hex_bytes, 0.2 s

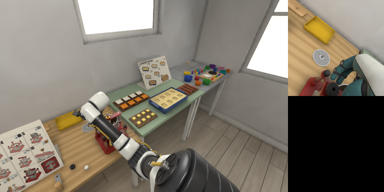R -279 528 520, -1 100 0, -64 0 77, 33, tips 15 22 125, 24 71 125, 7 71 125, -10 41 64, -22 39 58. Base. Camera 746, 0 56 83, 100 0 0

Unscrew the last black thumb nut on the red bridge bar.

7FE7FF80780680CD32A718008008008008008008008008008027FA810808803811800800800
